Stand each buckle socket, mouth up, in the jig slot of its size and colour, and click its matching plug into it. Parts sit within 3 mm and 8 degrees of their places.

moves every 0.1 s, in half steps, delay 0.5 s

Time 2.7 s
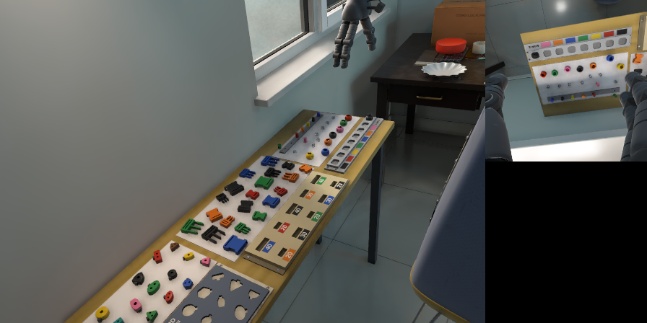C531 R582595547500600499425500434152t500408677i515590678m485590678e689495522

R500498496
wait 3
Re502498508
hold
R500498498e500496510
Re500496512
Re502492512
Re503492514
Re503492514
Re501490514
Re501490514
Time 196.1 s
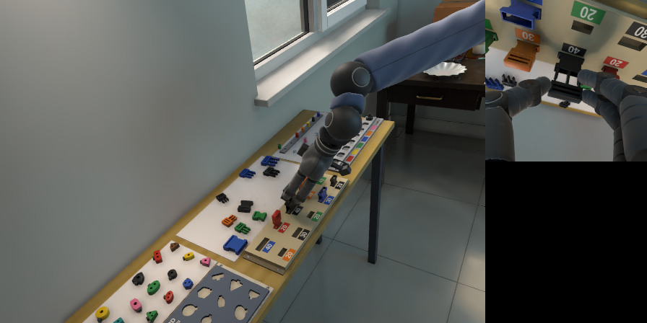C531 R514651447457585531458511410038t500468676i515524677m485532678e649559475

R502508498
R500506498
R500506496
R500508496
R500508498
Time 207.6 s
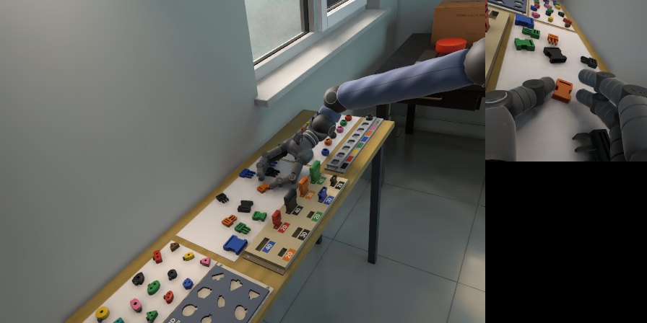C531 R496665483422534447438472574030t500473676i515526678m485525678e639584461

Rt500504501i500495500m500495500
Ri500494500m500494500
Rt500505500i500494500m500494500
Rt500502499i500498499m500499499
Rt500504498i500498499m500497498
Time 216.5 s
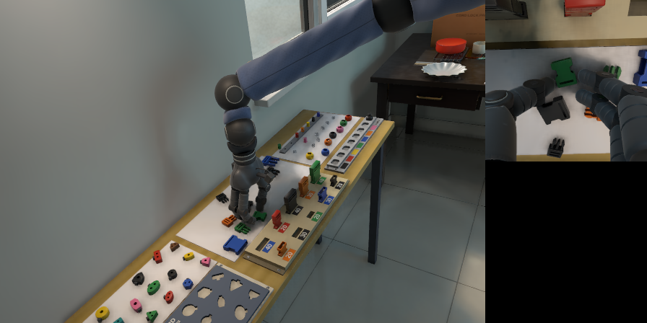C531 R483668449499600500434499424029t500474677i515525678m485525678e584545471

Rt500505499
hold
hold
R502498498
R502496498e498496500
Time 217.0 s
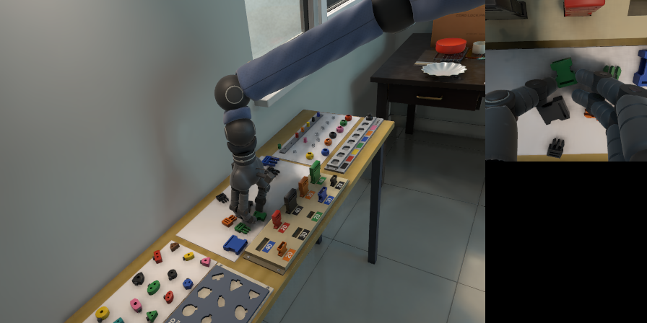C531 R483668449499600500434499424021t500477676i515522678m485519678e584545471

R502490498e498492502
R500480500500496500500
R499472516500482500500
R499470536500464500500
R500480558500442500500
R499490572500426500500
R499498578500422500500e488458506
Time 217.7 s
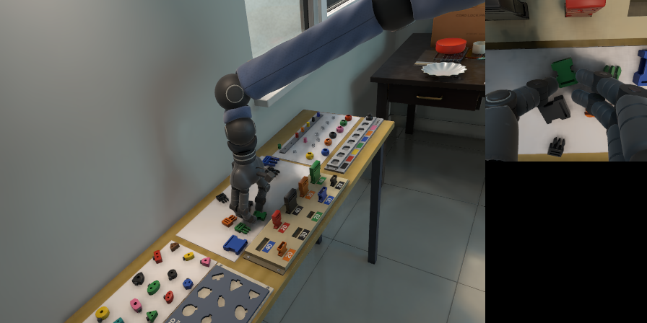C531 R484667449499600500435499424020t500478677i515522679m485519677e584544471

R499498580502422500500e482452505
R499502568502432502500
R500512546502452502500
R501518524502472500500
R500518508
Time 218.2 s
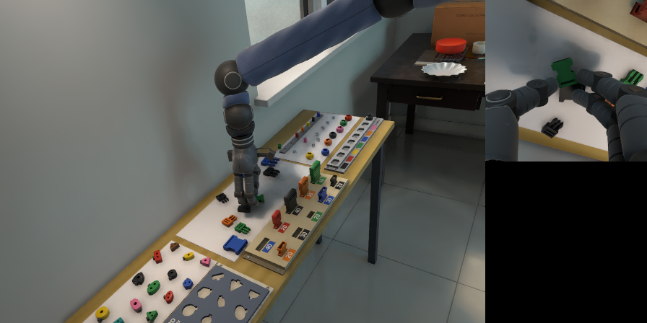C531 R483663464499600499478499403020t500478677i515522679m485519677e584538474

R500512498
hold
hold
hold
Rt500502499i500497499
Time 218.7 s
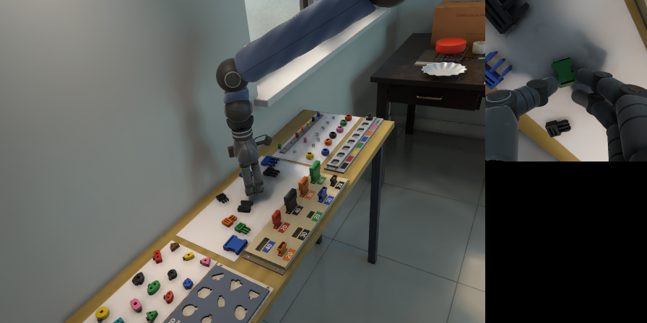C531 R482666478499600499524499403020t500478677i515522679m485519677e581531474

R502494498t500499500i500499500
Rt500498500i500502500m500502500
R500492498t500497500i500503500m500503500
R502484498496508504500t500497500i500504500m500505500
R504474498492522508500t500496500i500504500m500505501
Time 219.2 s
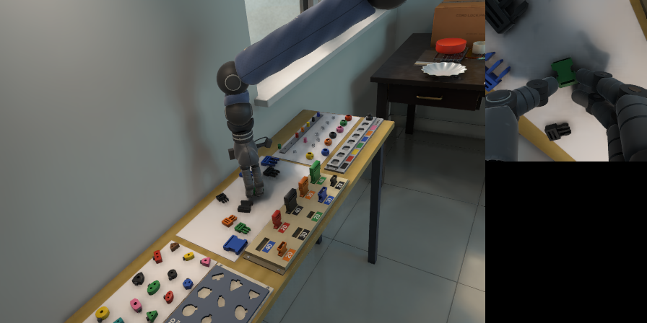C531 R482668478499600499524500403020t500478677i515522679m485519677e580532474

R508462502485542515500m500505501
R510450504477560521500t500499500i500499500m500501501
R514444505471570523500t500501500i500498499
R514448503463574521500m500499500e607518522
R512464506457574520500m500501500
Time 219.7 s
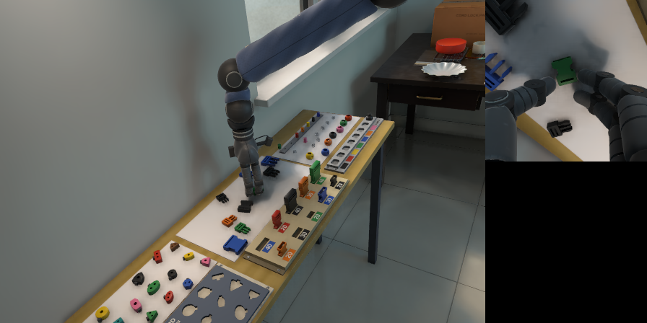C531 R483666478497600498519498402027t500474677i515526679m485523677e582532474

R510480506453574516500m500501500
R512494506448572512500
R512498504444568512500
R514506503440566510500
R512512506438562506500
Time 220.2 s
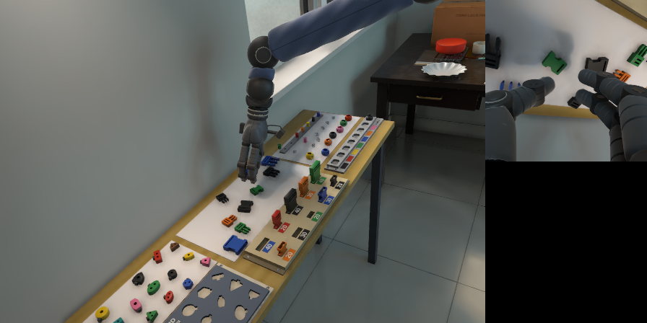C531 R484653479474595481463472411029t500473677i515525678m485525678e606534481

R512522506434558503500
R512530502430556501500
R512534502428552499500
R512534502426546497500e509576462
R510534502426538497500e492574458
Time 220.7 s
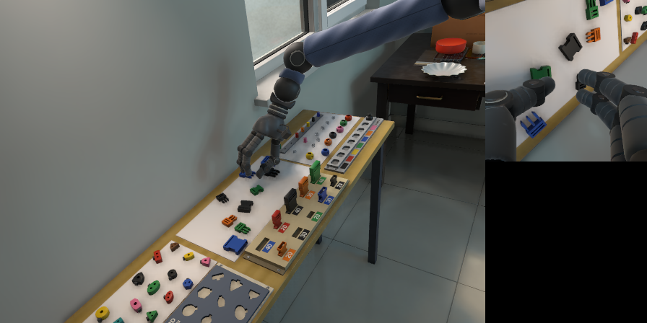C531 R487653480448577463427438473029t500473677i515525678m485526678e629547481

R510532500432532497500e484570461
R508524498450522496500
R504512498468512497500
R502504498484506501500
hold
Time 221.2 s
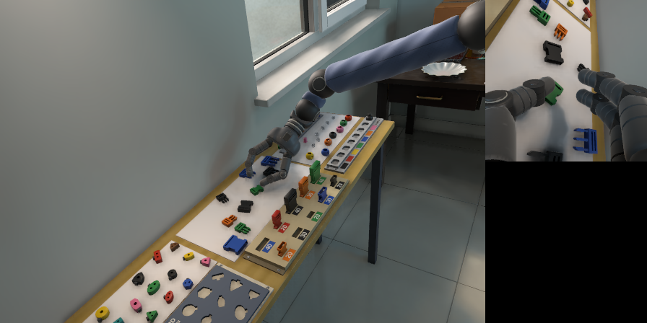C531 R489659481431553451428446543029t500473677i515525678m485526678e638565473

hold
hold
R500506496502504498500
R500516494502508498500
R500514494
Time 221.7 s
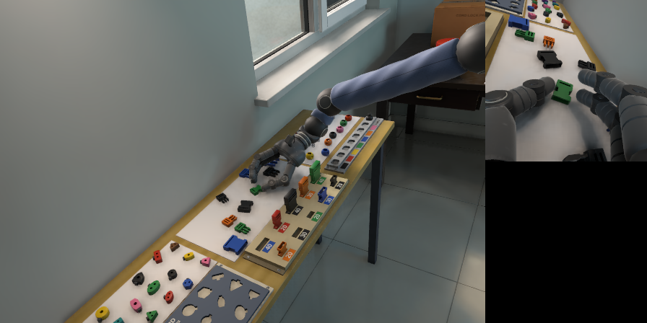C531 R490665481423534446437473573029t500473677i515525678m485526678e636577466

R500504496
hold
hold
Rt500504500i500496500m500496500
R502500498t500505500m500495500
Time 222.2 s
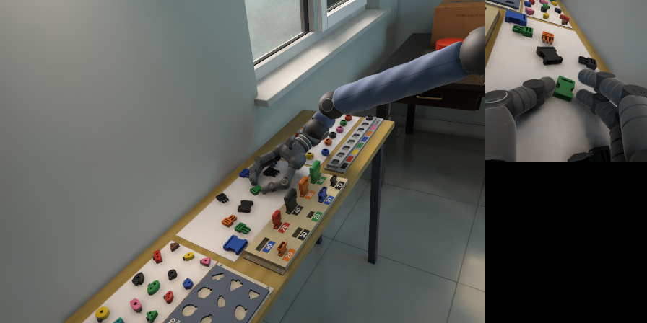C531 R490668481421535449440473575029t500473677i515525678m485526678e638579465

Rt500505500i500496500m500495500
Rt500501500i500496500m500499500
Rt500499500i500496501
Rt500502499i500501500m500498499
Rt500505499i500499499m500495499
Rm500496499
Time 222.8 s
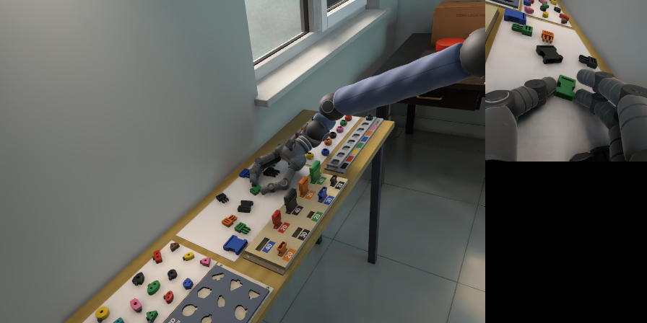C531 R490668481421534449440472575024t500476677i515523678m485523678e638579464

Rt500504499
hold
hold
R502486496
R502472494504500500500
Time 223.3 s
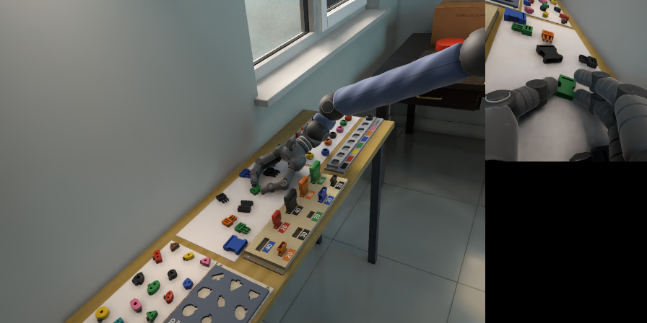C531 R490668481421534449440472575021t500477677i515520678m485523678e638579464

R508452488514496501500t500502499
R517434477530492503500
R529420465550486504500
R536416455566478503500
R540416446574472501500
R542420444578468499500
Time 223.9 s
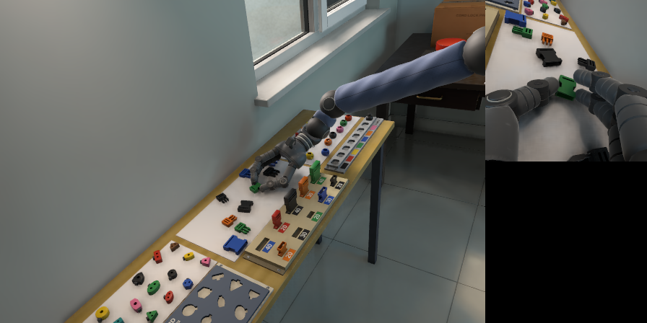C531 R490665481421536450440470574020t500479677i515519677m485523679e640578465

R542432444576462497500
R542450444574458495500
R540472444572456491500
R542492442570454487500e495466514
R542514442565452484500
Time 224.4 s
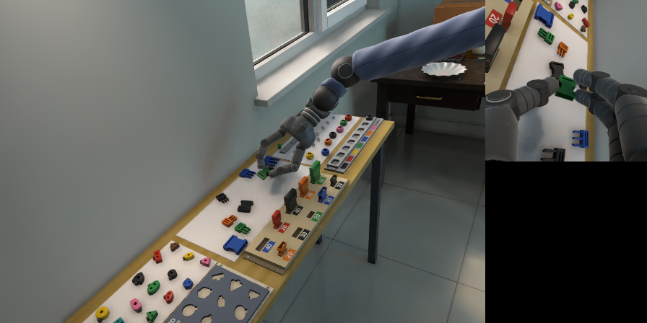C531 R499645470428558463431437535020t500478676i515519677m485523679e660561472

R540532442563450480500
R540546440563446476500t500503499m500495498
R540552440561446474500
R538554445553448472500
R534552451547454472500
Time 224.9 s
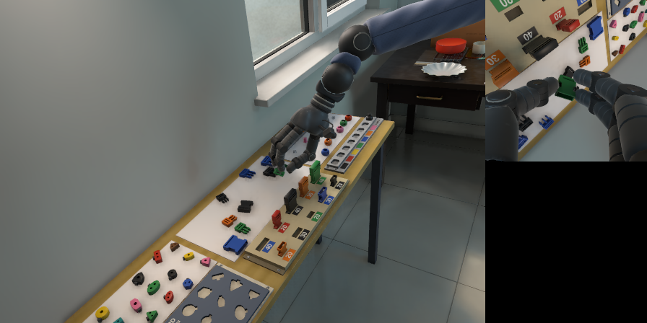C531 R512637456443581486428442461020t500478676i515519677m485523679e667545478

R525542461535466477500
R515528473521478483500
R505518486
R502514494502498496500i500501500m500496499
R500510498t500502499
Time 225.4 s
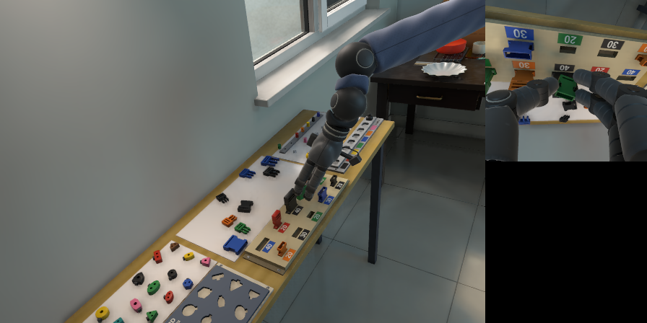C531 R523650443462592511455492411020t500478676i515519677m485523678e656550478

R500506498
hold
hold
R500498496
hold
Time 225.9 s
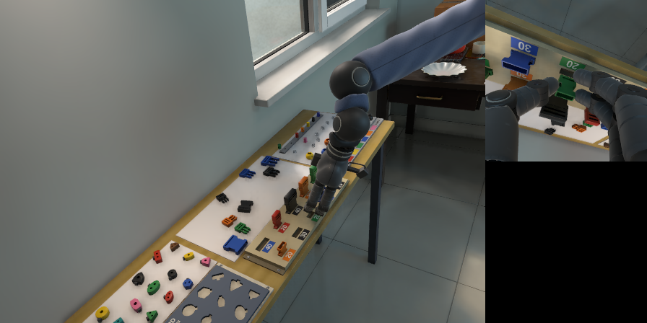C531 R527657439469593519468509406020t500478676i515519677m485523678e647556477

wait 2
R500500498
R502504498e506494502
R502506498500500502500
R502506498
R502506498
R502506498
